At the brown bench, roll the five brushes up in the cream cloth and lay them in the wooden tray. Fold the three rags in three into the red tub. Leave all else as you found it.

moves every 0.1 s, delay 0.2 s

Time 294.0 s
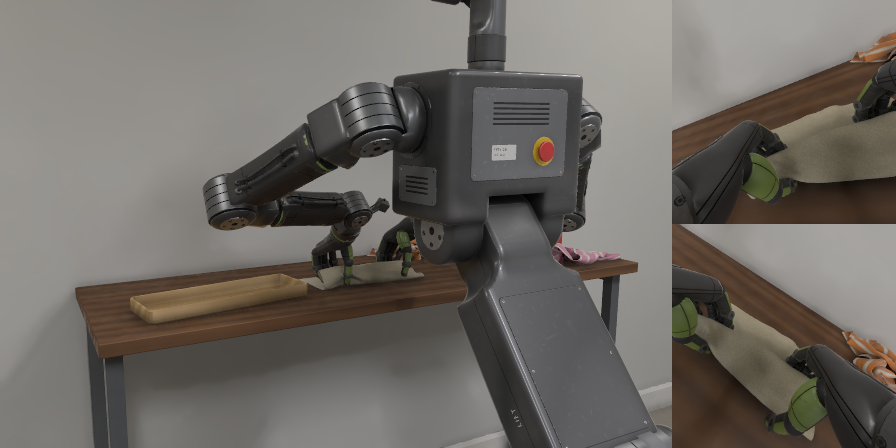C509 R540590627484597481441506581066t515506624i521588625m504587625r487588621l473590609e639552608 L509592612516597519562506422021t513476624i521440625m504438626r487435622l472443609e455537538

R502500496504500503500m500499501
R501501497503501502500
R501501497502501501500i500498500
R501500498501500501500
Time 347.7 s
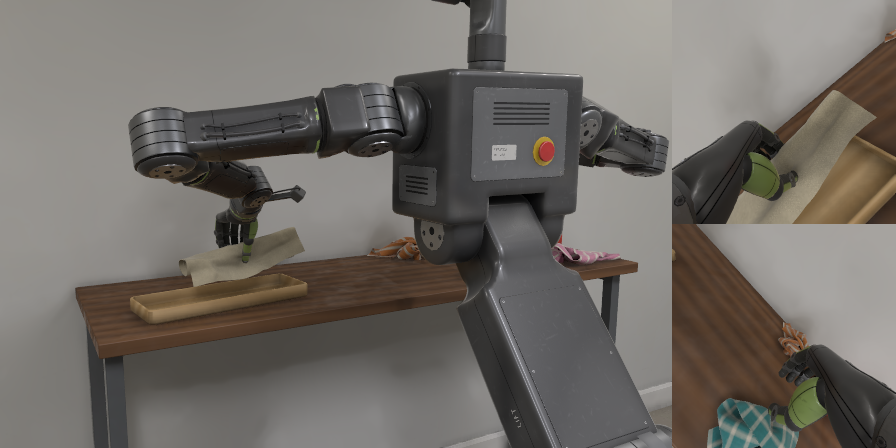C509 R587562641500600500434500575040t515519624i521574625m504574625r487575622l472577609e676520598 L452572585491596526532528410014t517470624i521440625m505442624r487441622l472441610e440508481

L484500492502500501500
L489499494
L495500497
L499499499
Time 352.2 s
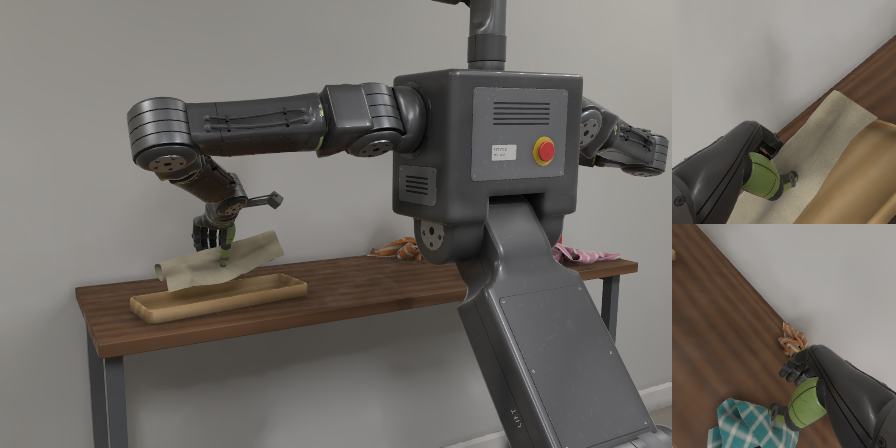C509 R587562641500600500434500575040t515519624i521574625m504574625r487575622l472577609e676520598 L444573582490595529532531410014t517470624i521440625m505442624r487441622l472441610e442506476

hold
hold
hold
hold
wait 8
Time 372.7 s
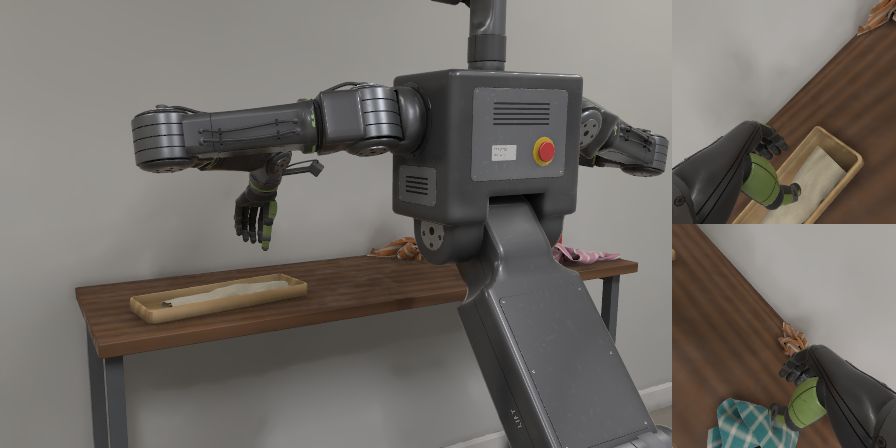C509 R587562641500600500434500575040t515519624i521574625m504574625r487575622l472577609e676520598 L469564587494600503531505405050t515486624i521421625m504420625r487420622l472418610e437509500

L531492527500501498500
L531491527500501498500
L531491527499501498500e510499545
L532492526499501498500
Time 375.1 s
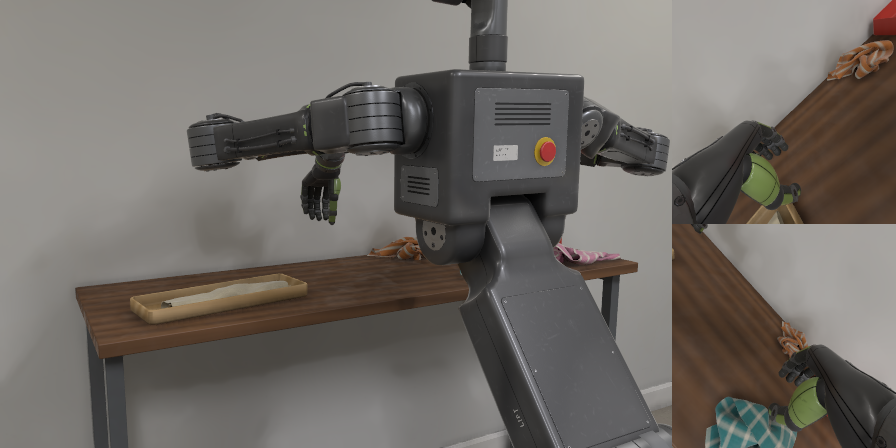C509 R590561642500600500434500575040t515519624i521574625m504574625r487575622l472577609e680520601 L502556616500600500529500404050t515486624i521421625m504420625r487420622l472418610e452511543

B501463500
B501458500
B501453500
B502449500
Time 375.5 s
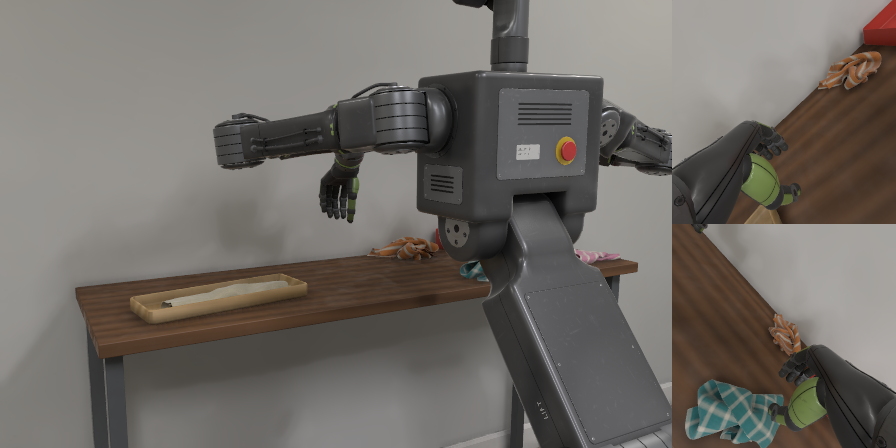C509 R603562650500600500434500575040t515519624i521574625m504574625r487575622l472577609e694520608 L515556623500600500529500404050t515486624i521421625m504420625r487420622l472418610e465511551

L501499500 B502445500
B502442500
B502439501
B502437501
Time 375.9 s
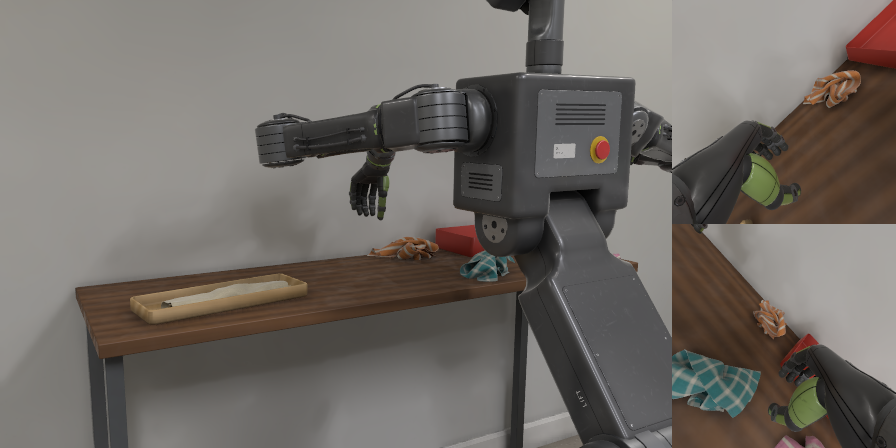C509 R623562660500600500434500575040t515519624i521574625m504574625r487575622l472577609e715520619 L535556634500600500529500404050t515486624i521421625m504420625r487420622l472418610e486511562

B502436500
B502436500
B502435500
B502436500
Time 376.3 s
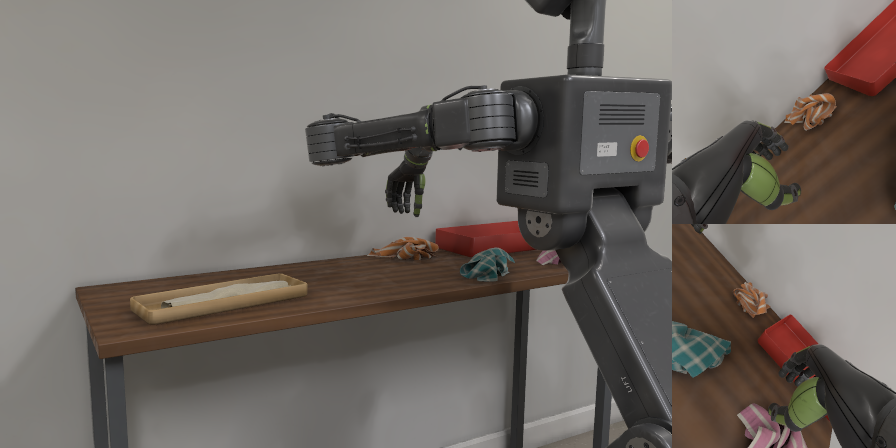C509 R647562673500600500434500575040t515519624i521574625m504574625r487575622l472577609e739520632 L560556647500600500529500404050t515486624i521421625m504420625r487420622l472418610e511511575

B502437500
B502439500
B502442500
B502446500
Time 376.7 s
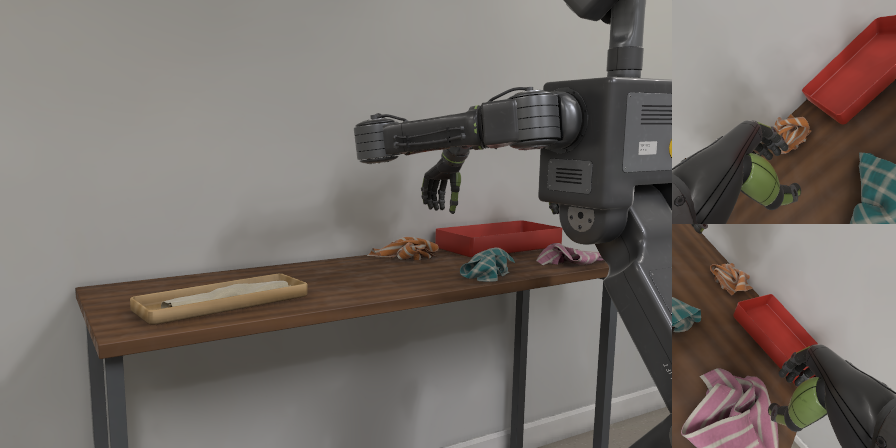C509 R672562687500600500434500575040t515519624i521574625m504574625r487575622l472577609e763520646 L584556660500600500529500404050t515486624i521421625m504420625r487420622l472418610e535511588

B502449500
B501453500
B501458500
B501463500
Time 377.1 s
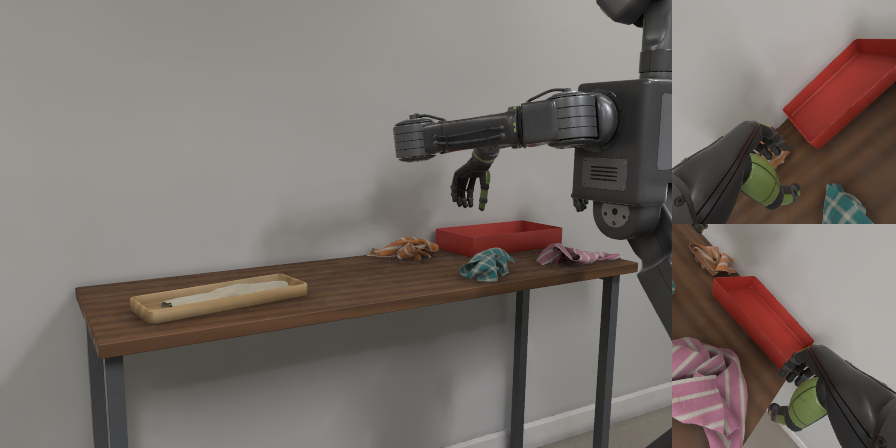C509 R692562698500600500434500575040t515519624i521574625m504574625r487575622l472577609e783520656 L605556671500600500529500404050t515486624i521421625m504420625r487420622l472418610e554511598

B501469500
B501475500
B501482500
B500488500
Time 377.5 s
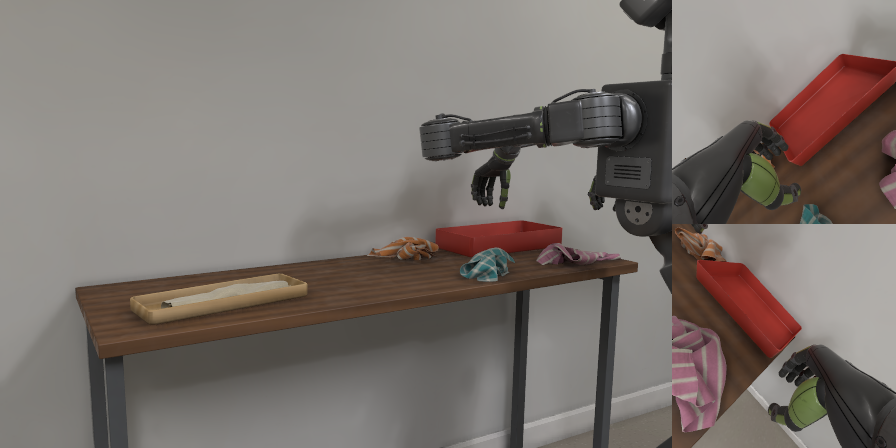C509 R706562705500600500434500575040t515519624i521574625m504574625r487575622l472577609e795520663 L618556678500600500529500404050t515486624i521421625m504420625r487420622l472418610e567511605

B500494500
hold
hold
hold
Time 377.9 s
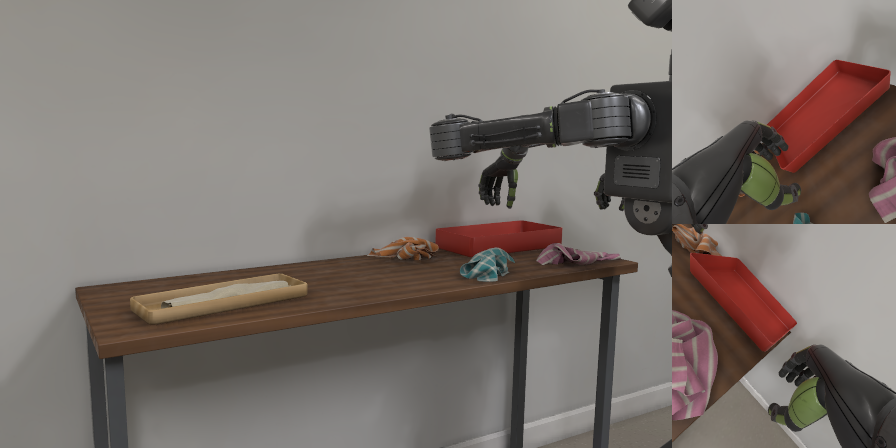C509 R710562707500600500434500575040t515519624i521574625m504574625r487575622l472577609e798520665 L622556680500600500529500404050t515486624i521421625m504420625r487420622l472418610e570511606

hold
hold
hold
hold
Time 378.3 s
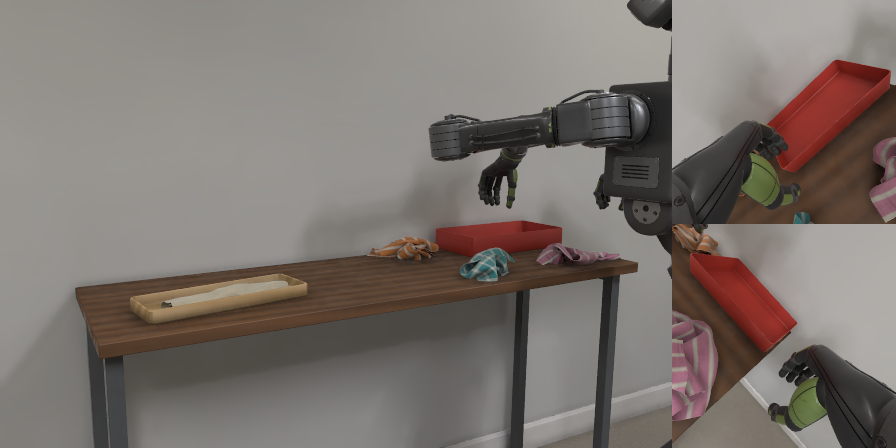C509 R710562707500600500434500575040t515519624i521574625m504574625r487575622l472577609e798520664 L622556680500600500529500404050t515486624i521421625m504420625r487420622l472418610e570511607

hold
Li500499500
Lt500504501i501494502m500498501r500503499
Lt500512502i501487502m500490502r501518492l502510499
Lt500520500i502479500m501481501r502534475l505532488
Lt501521498i502481498m502478500r502534457l507543466
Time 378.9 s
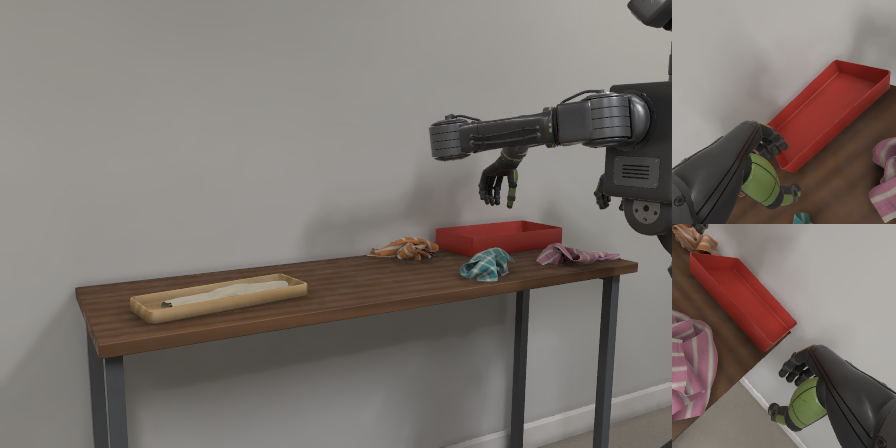C509 R710562707500600500434500575040t515519624i521574625m504574625r487575622l472577609e798520664 L622556680500600500529500404060t514491625i521414627m504417626r487426620l473420610e570511607

Li502487497m502483498r503521458l504530455
Lm501491499l501510466
Lt500503499l500499483
Lr500500494l501499494
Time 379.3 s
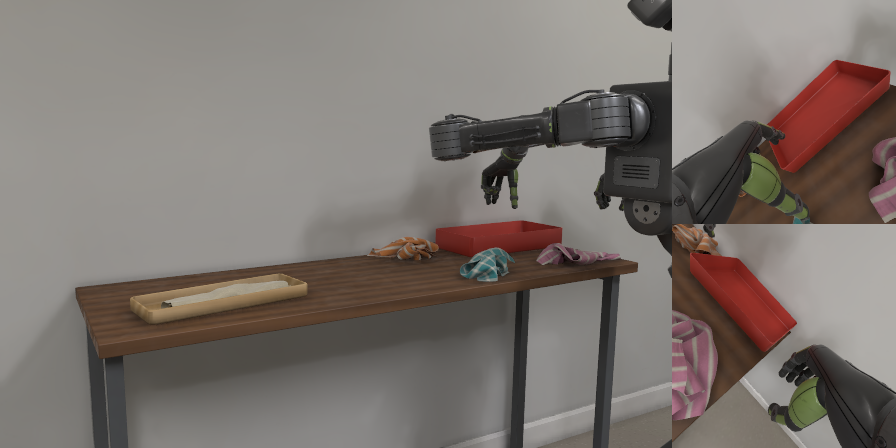C509 R710562707500600500434500575040t515519624i521574625m504574625r487575622l472577609e798520664 L622556680500600500529500404096t515511623i524396625m506395625r490460573l478462566e570511607

Ri500501500
Rt500495501i501506501m500503501r500498499
Rt500485502i501514502m501512502r501483491l502490498 Ll500500499
Rt500475500i502524500m501523501r502470474l504474488
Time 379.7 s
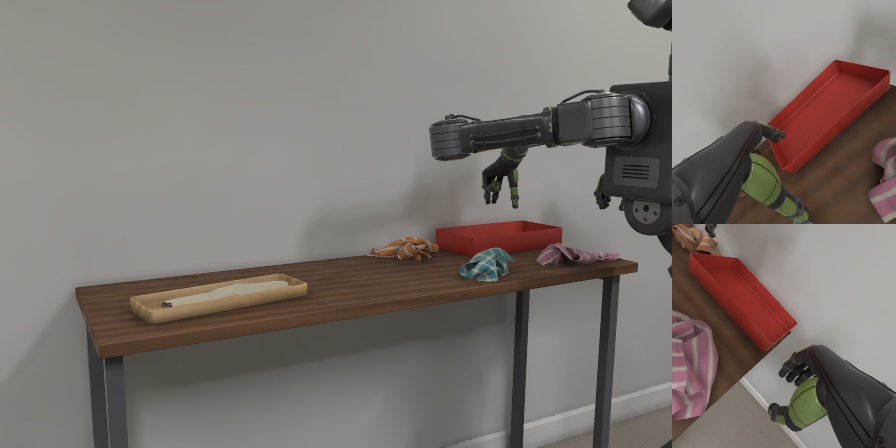C509 R710562707500600500434500575042t515518624i521576626m504575625r487575621l472577609e798520664 L622556680500600500529500404096t515512623i524395625m506394626r490460567l479461560e570511607

Rt500475498i502524498m502527499r502470456l506463467
Rt500483497i502515498m502520498r503483456l504474455
Ri501508498l502490466
Rl501499485
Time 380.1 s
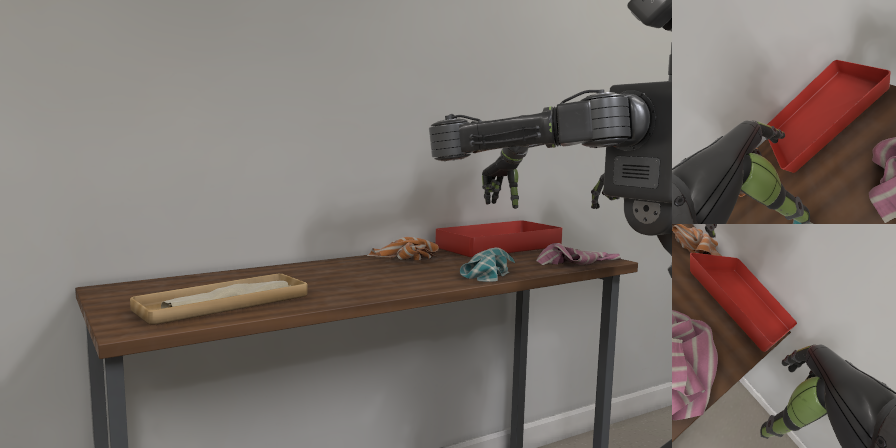C509 R710562707500600500434500575096t515491624i523603625m506603626r490540578l479539578e798520664 L622556680500600500529500404096t515513623i524395625m506394626r490460567l479461560e570511607

Rm500501500r500500496l501500495
Rl500500498 Lt500487502i500509501m500508500
Rl500500498 L501500498t500483502i500513501m500512500
Rl500500499 L503501496500499500500t500485501i500512500m500511500
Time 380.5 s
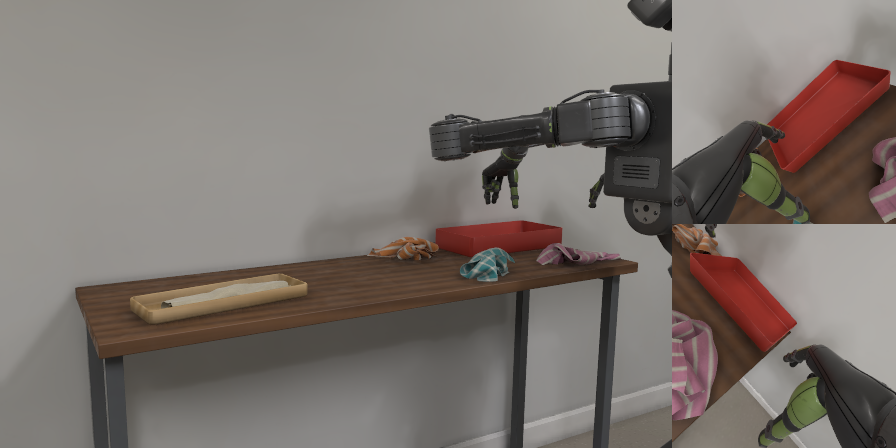C509 R710562707500600500434500575096t515488623i524606624m506606625r490540566l479539561e798520664 L622556680500600500529500404096t515510624i524397625m506395626r490460567l479461560e570511607

L506503495t500490500i500510500m500511500
L507504494500499500500t500490500i500511500m500512500
L508505493500499500500t500488500i500512500m500512500
L510506492500498500500t500489500i500510500m500512500
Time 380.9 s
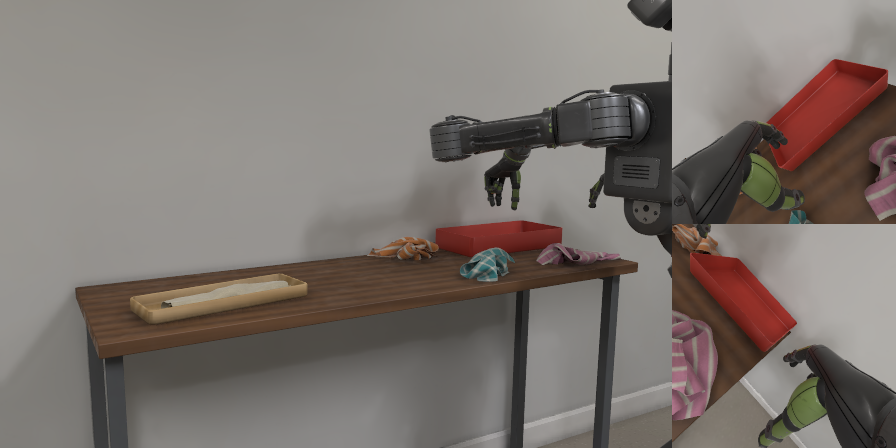C509 R710562707500600500434500575096t515488623i524606624m506606625r490540566l479539560e798520664 L624558679500600500530500405065t515492625i524413626m506411626r490460567l479461560e570512608

L511507492500498500500t500491500i500511500m500512500
L512507492500498500500t500491500i500512500m500512500
L511507491500497500500t500491500i500513500m500513500
L511507491t500489500i500506500m500511500
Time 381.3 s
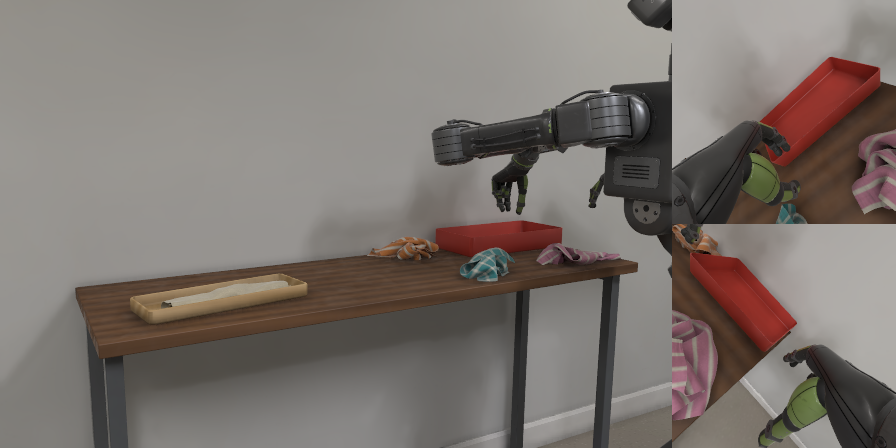C509 R710562707500600500434500575096t515488623i524606624m506606625r490540566l479539560e798520664 L629561676500600500533500405037t515480625i524428626m506426626r490460567l479461560e572515610

L512507491500498500500t500495500i500506500m500506500
L512507491500498500500t500495499m500504499
L512507491500498500500t500495498i500505499m500503499r500500499
L511508492500498500500t500498500i500501500m500501500
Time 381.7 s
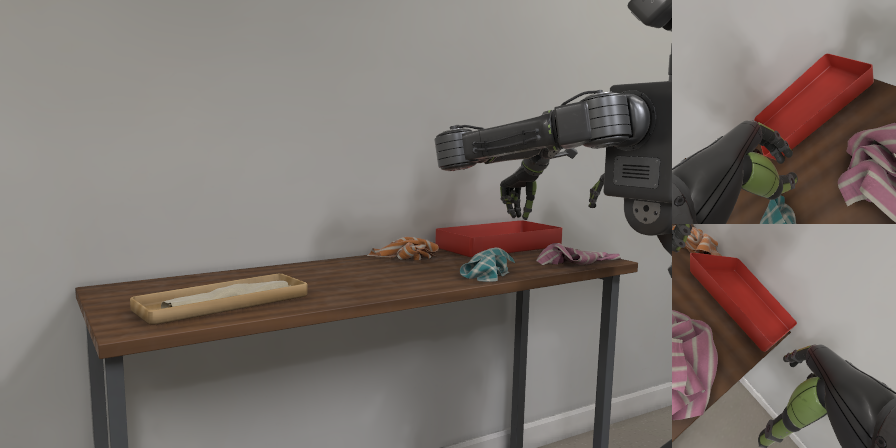C509 R710562707500600500434500575096t515488623i524606624m506606625r490540566l479539560e798520664 L634564672500600500536500407019t515471625i524437626m506436626r490460567l479461560e575518613

L511508492500498500500
L510508492500498500500i500499500
L509509492500498500500
L508510493500498500500e506506505
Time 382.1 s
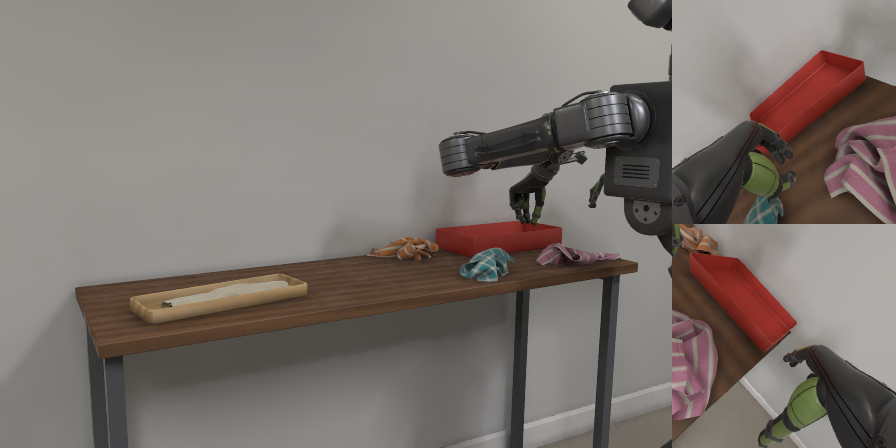C509 R710562707500600500434500575096t515488623i524606624m506606625r490540566l479539560e798520664 L639568669500600500539500408016t515469625i524438626m506438625r490460566l479461559e578521615

L507512494500498500500e506505505
L506513494500498500500
L506514495
L505514495500498500500
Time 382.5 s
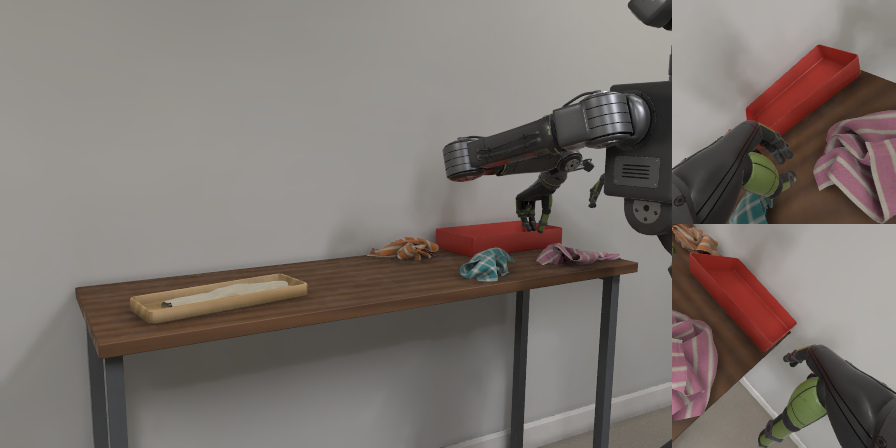C509 R710562707500600500434500575096t515488623i524606624m506606625r490540566l479539560e798520664 L642574667500600500541500409016t515469625i524438625m506437625r490460566l479461559e580524617

L504513495
L504511496501499500500
L503510496501499500500
L502508497500499500500
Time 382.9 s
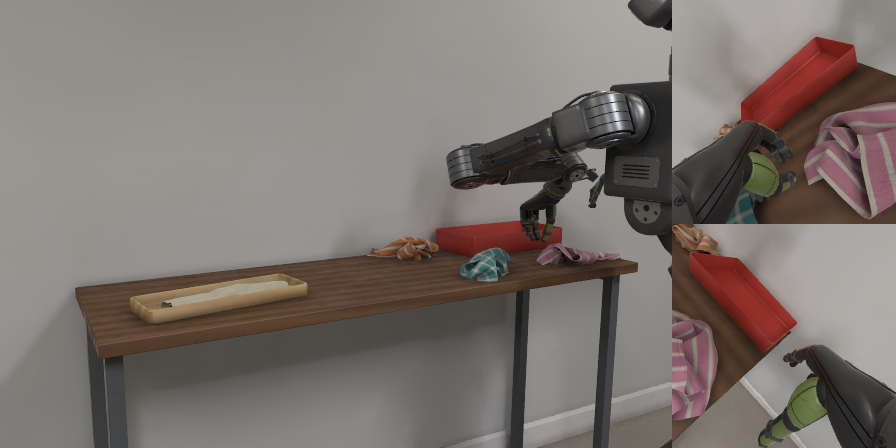C509 R710562707500600500434500575096t515488623i524606624m506606625r490540566l479539560e798520664 L645579665500600500543500410016t515469625i524438625m506437625r490460566l479461559e582529617

L501506497500499500500
L501504498
hold
hold
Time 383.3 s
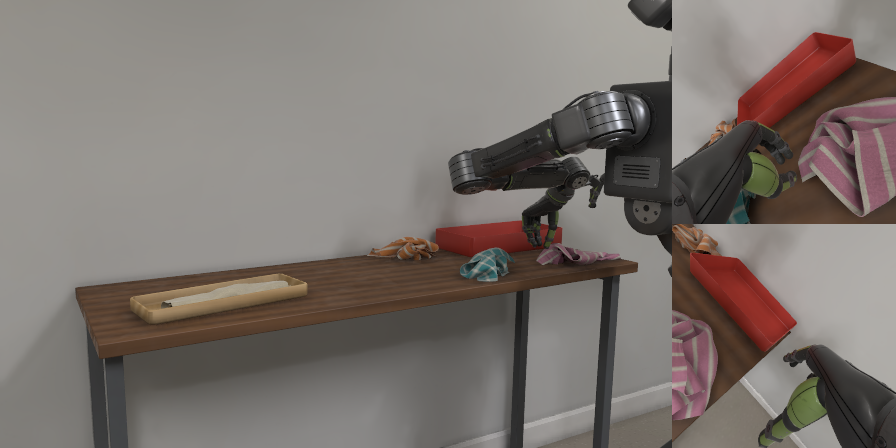C509 R710562707500600500434500575096t515488623i524606624m506606625r490540566l479539560e798520665 L645583665500600500544500410016t515469625i524438625m506437625r490460566l479461559e584531617

L500502499
L500506499
L501510499
L501511499
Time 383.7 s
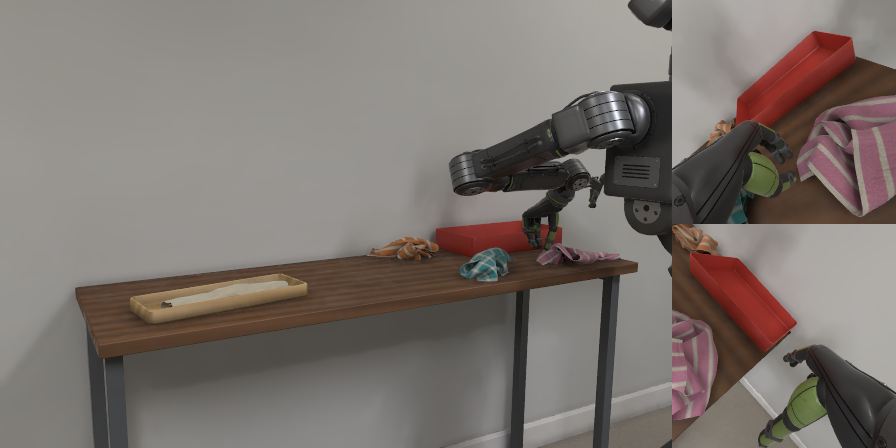C509 R710562707500600500434500575096t515488623i524606624m506606625r490540566l479539560e798520665 L646584665500600500544500410016t515469625i524438625m506437625r490460566l479461559e584532617

L501512499
L500512499
L500510499e502502501
L500507499
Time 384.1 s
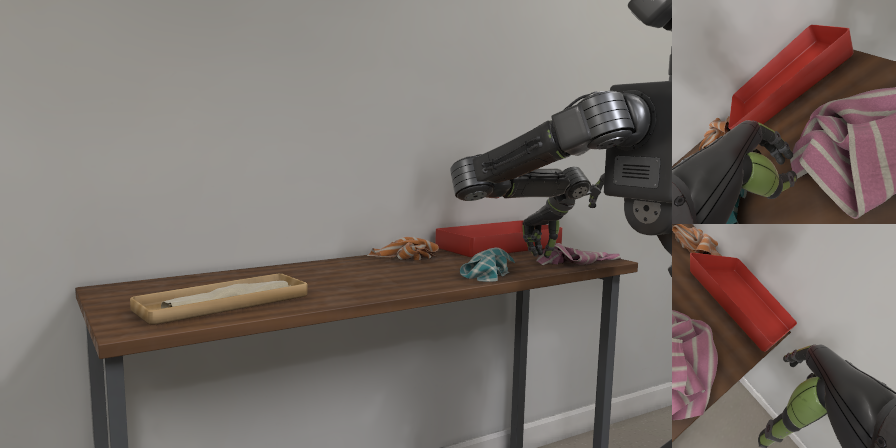C509 R710562707500600500434500575096t515488623i524606624m506606625r490540566l479539560e798520664 L646590665500600500544500410016t515469625i524438625m506437625r490460566l479461559e585535616

L500503499
hold
hold
L500499499
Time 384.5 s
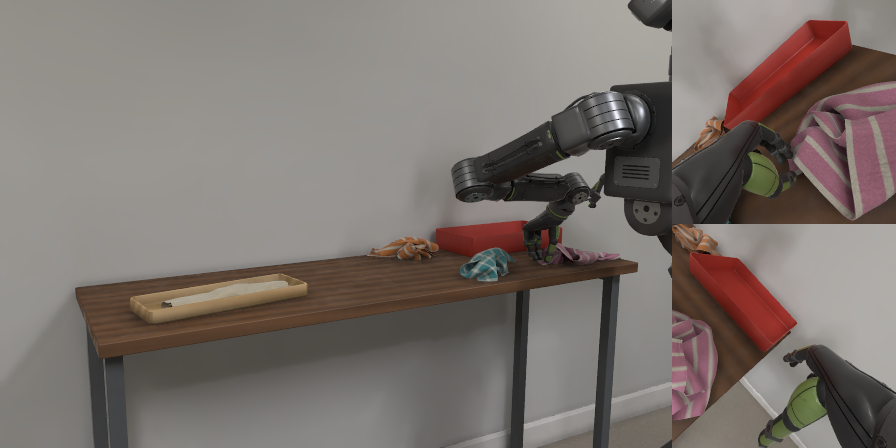C509 R710562707500600500434500575096t515488623i524606624m506606625r490540566l479539560e798520665 L646592665500600500544500410016t515469625i524438625m506437625r490460566l479461559e585535616

L500500499
L500501499
L500502499
L500502499
L499502499
hold
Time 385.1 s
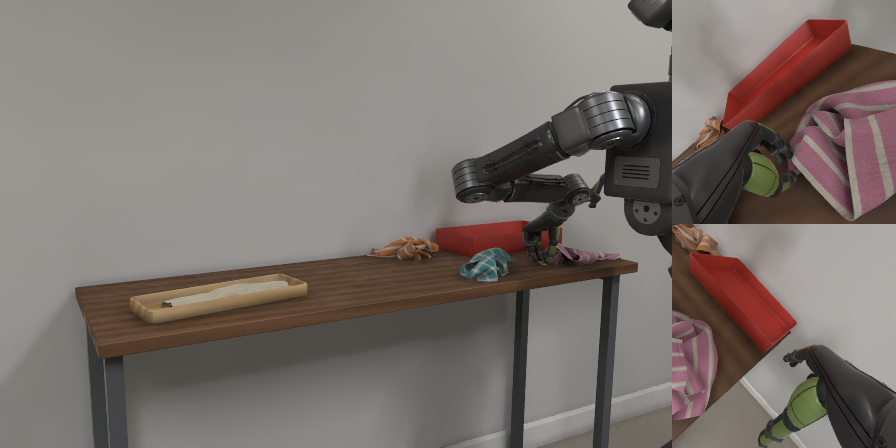C509 R710562707500600500434500575096t515488623i524606624m506606625r490540566l479539560e798520665 L646593665500600500544500410016t515469625i524438625m506437625r490460566l479461559e585535616

L499502498
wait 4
Lt500493500i500504501m500505500
hold
L500501498t500493500i500505500m500506500
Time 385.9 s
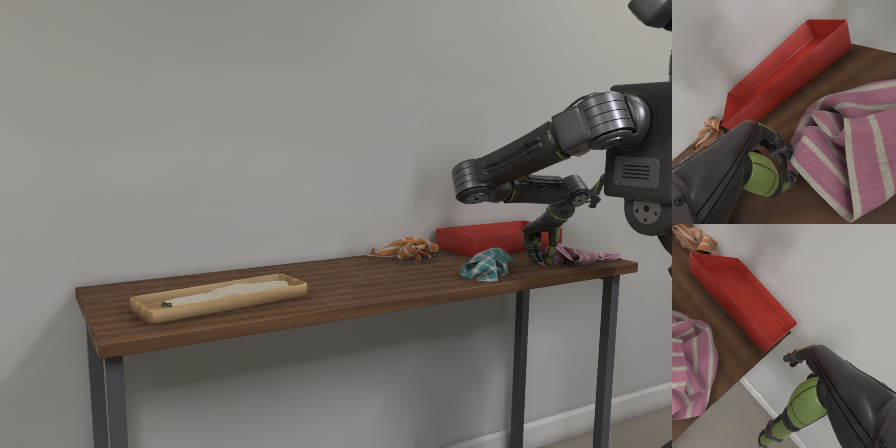C509 R710562707500600500434500575096t515488623i524606624m506606625r490540566l479539560e798520665 L646593665500600501544500410016t515469625i524438625m506438625r490460566l479461559e585536616

Lt500494499i500507499m500506499
Lt500494499i500507499
Lt500494500i500506500m500505500
Lt500495500i500505500m500504500
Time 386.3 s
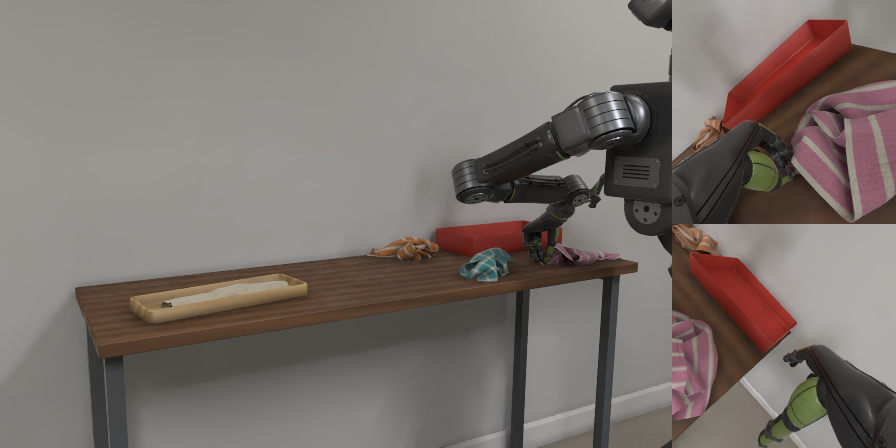C509 R710562707500600500434500575096t515488623i524606624m506606625r490540566l479539560e798520665 L646593665500600501544500410001t515461625i524445626m506445625r490460566l479461559e585536616

Lt500494500i500506499m500505500
Li499506498m500507499
Lt500496498i499503499m500503498
L500501498t501484494i497507497m499510495r500499499l500500499
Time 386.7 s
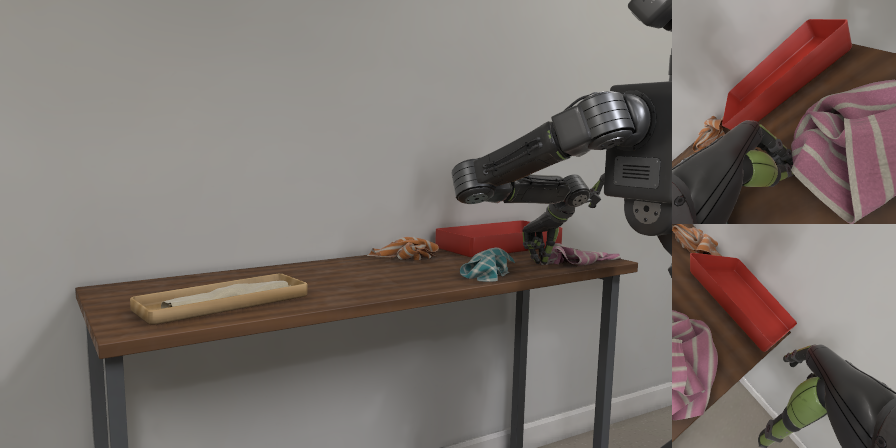C509 R710562707500600500434500575096t515488623i524606624m506606625r490540566l479539560e798520665 L646593665500600500544500410000t515459626i525450626m506446627r490460566l479461559e585536616

L500501498t502473489i496512495m499514492r500500497l500500497
Lt503466485i495515493m498518490l501500497
Lr500500497
L500501499t503468485m496517491r500500497l501499498
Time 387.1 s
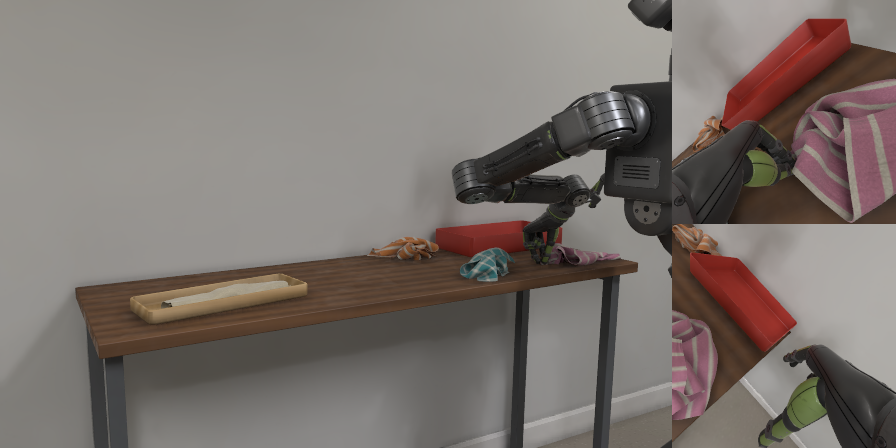C509 R710562707500600500434500575096t515488623i524606624m506606625r490540566l479539560e798520665 L646593665500600500544500410000t516457625i525453625m508447626r490460564l479461558e585536616

Ll501500498
Lr500500497l500500498
L499501499r500500497l500500498
Ll500500498
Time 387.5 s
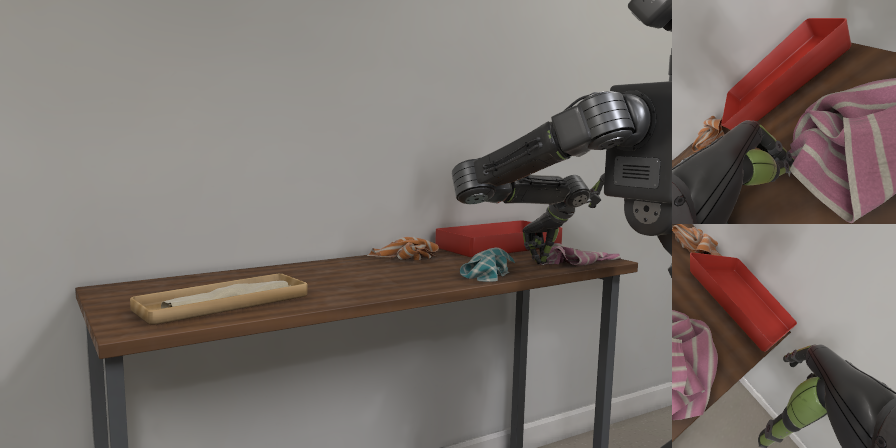C509 R710562707500600500434500575096t515488623i524606624m506606625r490540566l479539560e798520665 L646593665500600500544500410000t514453624i523453625m505450626r490460561l479461555e585536616

Lt505471486r500499498l500499498
hold
Lr500499498l500499499
Lr499499499l500499499
hold
Lr499499499l500499499
Lr500498499
hold
L499499499
L499495498
L499489498
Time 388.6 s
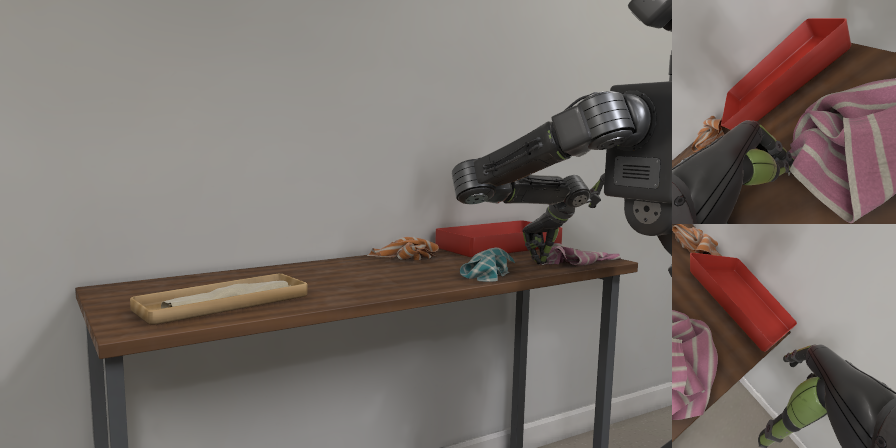C509 R710562707500600500434500575096t515488623i524606624m506606625r490540566l479539560e798520665 L646593665500600500544500410000t514453624i523453625m505450626r490457556l478458551e585536616

L499483499
L497481499
L494482498
L492482497
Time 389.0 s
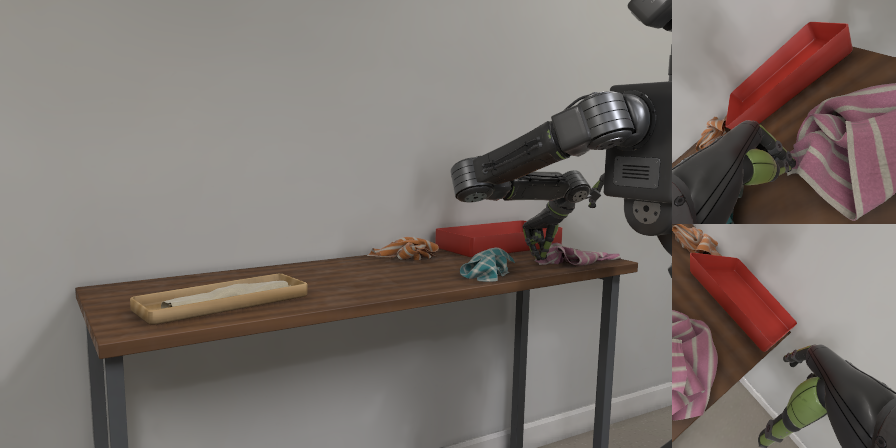C509 R710562707500600500434500575096t515488623i524606624m506606625r490540566l479539560e798520665 L646589665500600500544500410000t514453624i523452625m505450626r490457556l478458551e584534616

L490484496500499500500t501504500i501497500m501499499r500501502l501501502e492487498
L490486497r500502505l501502504e492488497
L491489497i500498500m501500499r500502507l501502506
L494492498t502488495i498505498m500507497r500499500l500500501
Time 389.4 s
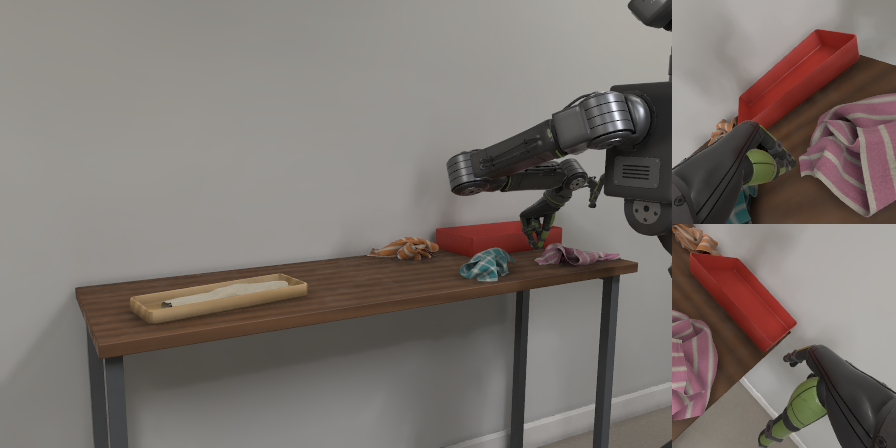C509 R710562707500600500434500575096t515488623i524606624m506606625r490540566l479539560e798520665 L642582664500600500545500411000t514455624i524451625m506449626r490458557l478459552e581529615

Lt502493497i499504499m500505498r500499497l500499498
Lt501497499i500502500m499502499r500500497l500499498
Lt501498499i500501500r500500499l500500499
Lt501498499r500500501l500500501
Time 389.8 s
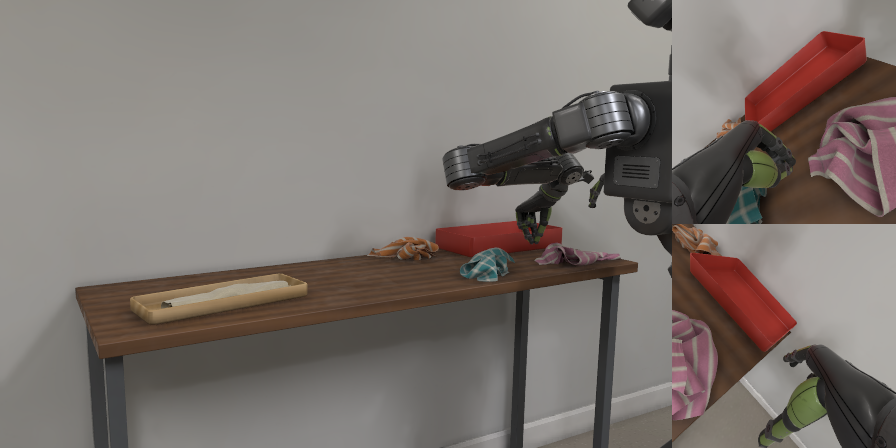C509 R710562707500600500434500575096t515488623i524606624m506606625r490540566l479539560e798520664 L640579663500600500545500411000t515455624i524450625m506449625r490458559l478459553e579528614

Lr500500502
hold
Lt501499499i500499500m500499500l501500501
L500500499500501500500t501506500i501494501m500494501r500500502l500500502
L501501499500502500500t501513501i501488501m500487501r500502504l500500503
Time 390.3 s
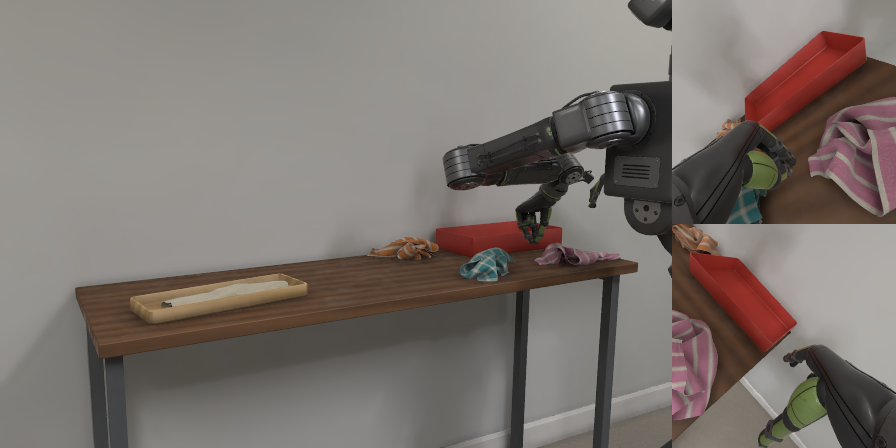C509 R710562707500600500434500575096t515488623i524606624m506606625r490540566l479539560e798520664 L640579663500600500545500411000t515457624i524450625m505449625r490459560l478459554e579528614

L501502500500503500500t501515500i501488500m500486500l500502505
L501502500500503500500t500511500i500489500m501491500r500501503l501502503
L502503500500503500500i499495500r500500502l501501502
L502503500500504500500i499498500
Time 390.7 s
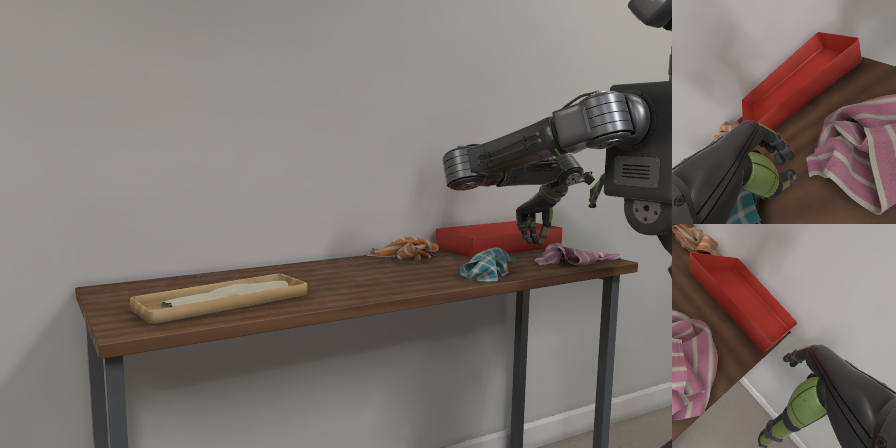C509 R710562707500600500434500575096t515488623i524606624m506606625r490540566l479539560e798520664 L641580664500600500542500409019t516470624i525437626m505435626r490460564l478461559e579528614

L502503501500505500500t499500501m500501500
L502503501500505500500
L502503501500504500500
L503503500500504500500t500499500
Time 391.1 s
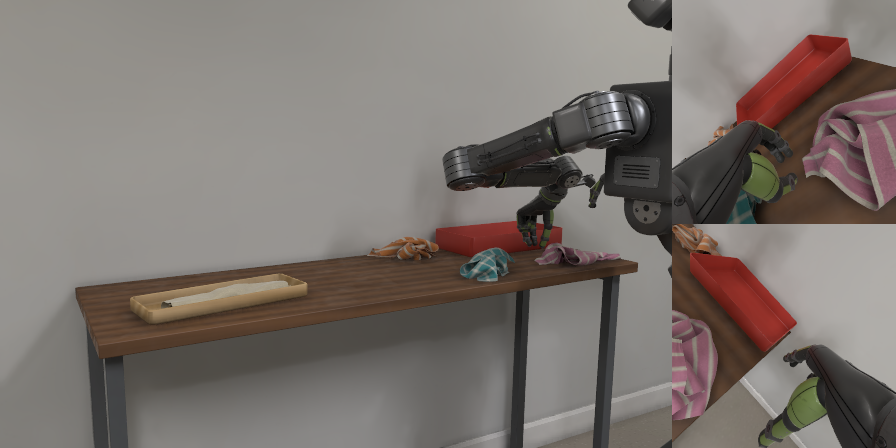C509 R710562707500600500434500575096t515488623i524606624m506606625r490540566l479539560e798520664 L642582664500600499535499406022t515472624i524435626m506435626r490460565l479461559e579528614

L503504500500505500500
L503504501500505500500
L502503501500504500500
L502504500501504500500
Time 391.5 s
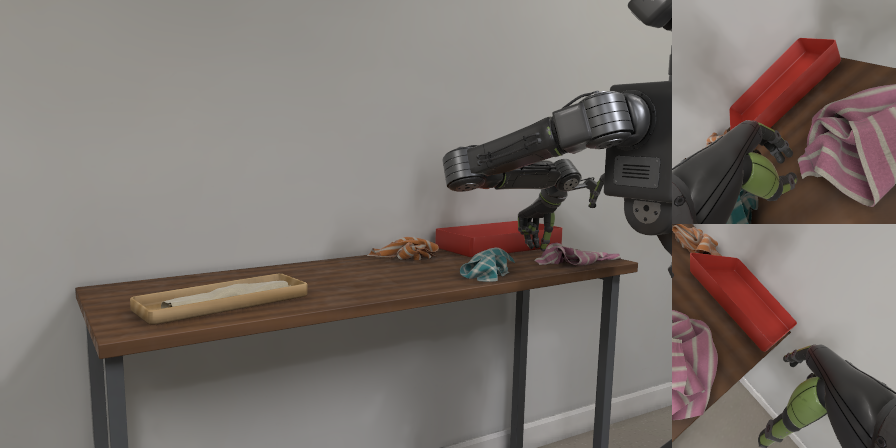C509 R710562707500600500434500575096t515488623i524606624m506606625r490540566l479539560e798520664 L644584665499600499529499404021t515471624i524435626m506436626r490460565l479461559e579528613

L502506500501504500500
L503508501500503500500
L503510501500503500500
L503510500500503500500
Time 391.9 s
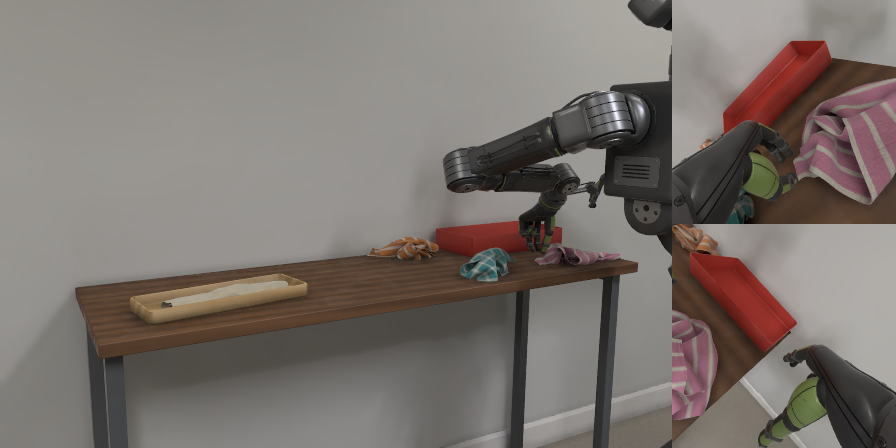C509 R710562707500600500434500575096t515488623i524606624m506606625r490540566l479539560e798520664 L645587666499600499524500403021t515471624i524435626m506436626r490460565l479461559e580529613

L502509500500502500500
L502507500
L501505500500501500500e501500502
L501502500e500498502
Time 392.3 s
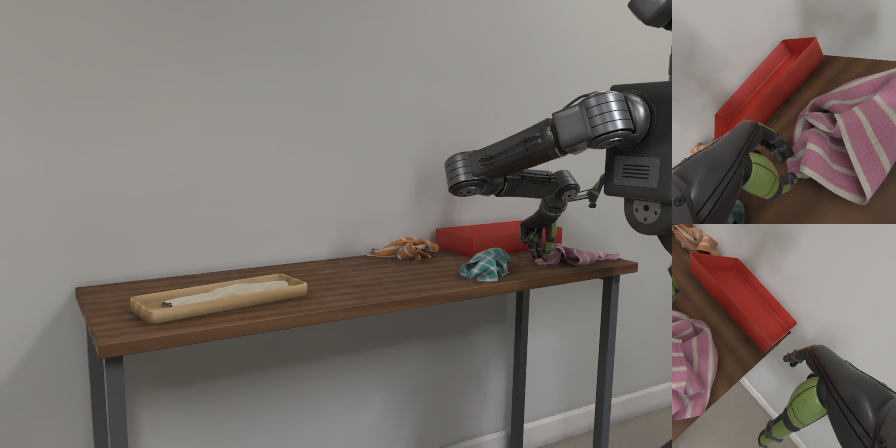C509 R710562707500600500434500575096t515488623i524606624m506606625r490540566l479539560e798520664 L646591666499600499521499402021t515471624i524435626m506436626r490460565l479461559e581532613

hold
hold
hold
L500500498
L500501499
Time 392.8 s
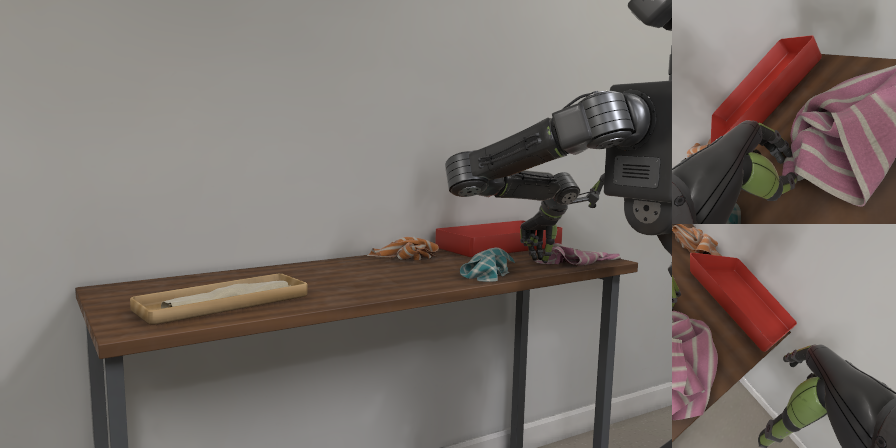C509 R710562707500600500434500575096t515488623i524606624m506606625r490540566l479539560e798520664 L646592667499600499520499402021t515471624i524435626m506436626r490460565l479461559e581531614

L499502499
L499502499
L499502499
L500502499
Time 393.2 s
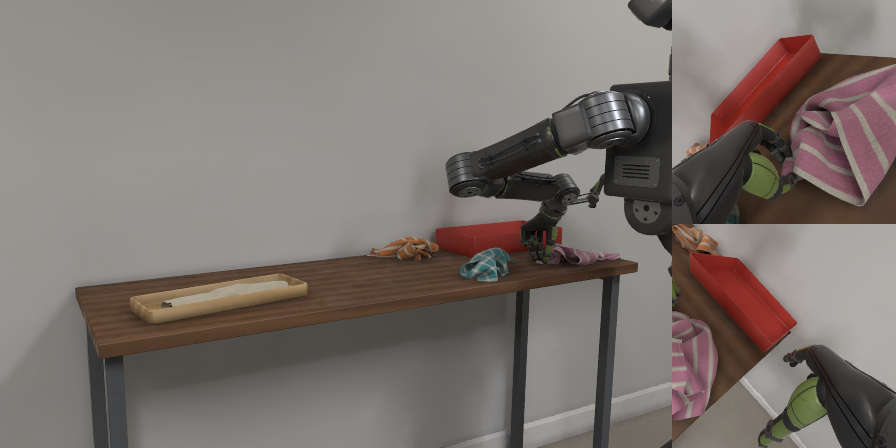C509 R710562707500600500434500575096t515488623i524606624m506606625r490540566l479539560e798520664 L646593667499600499520499402021t515471624i524435626m506436626r490460565l479461559e581532613

L500502498
L500502498i499500499m501499500
Lm501498500
hold
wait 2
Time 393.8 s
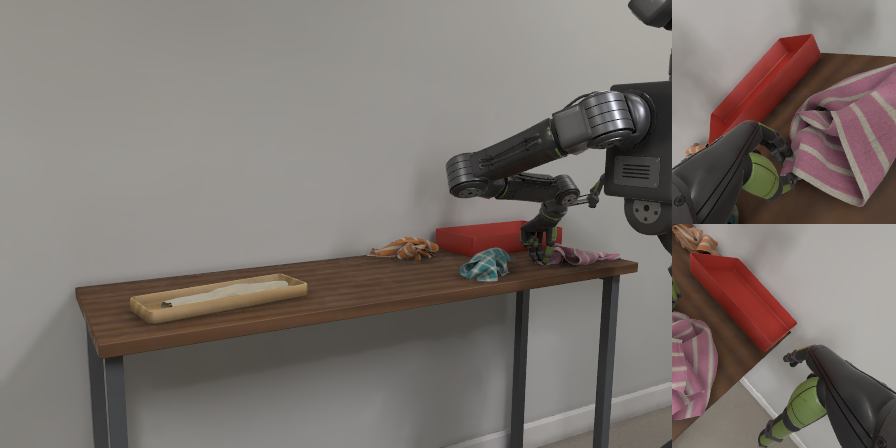C509 R710562707500600500434500575096t515488623i524606624m506606625r490540566l479539560e798520664 L646593667499600499520499402020t514471624i523435625m507435625r490460565l479461559e581532613

hold
Lt501495500i500503500m500504500
hold
L499502499m500504500
Lt500495500i500503500m500505500
Li500503500
Lt500495500i500503500m500505500
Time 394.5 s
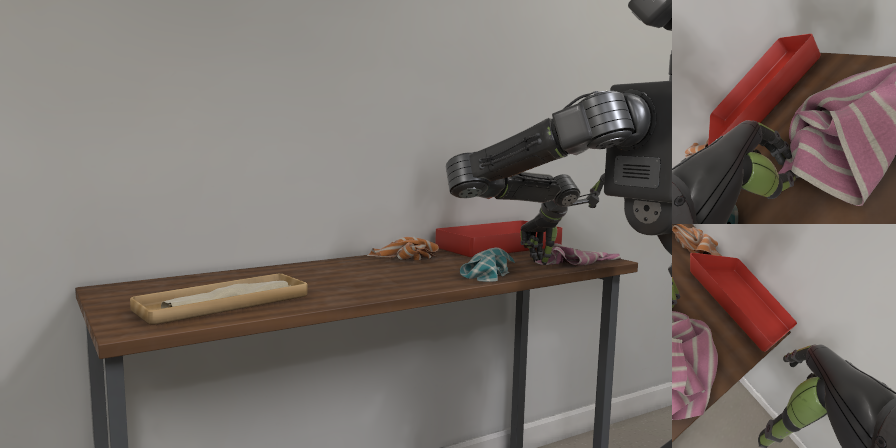C509 R710562707500600500434500575096t515488623i524606624m506606625r490540566l479539560e798520665 L646593667499600499520499402013t515467624i523438625m507439625r490460565l479461559e581532613

Lt501495499i500504500m500505500
L499501499t501494499m500505500
Lt501495500i500504500m500505500
L499502498i500504500m500505500
